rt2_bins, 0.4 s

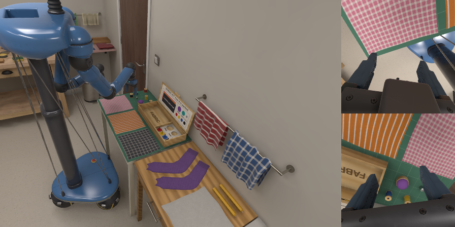R 473 115 198, 0 0 -100, -51 86 0, 79. L 269 275 149, 0 0 -100, -51 -86 0, 79. Base. Camera -56 -1277 1108, 45 66 -60, 86 -50 10

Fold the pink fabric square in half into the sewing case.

0 110 141 108 127 128 174 54 147 141 117 128 128 80 49 128 128 128
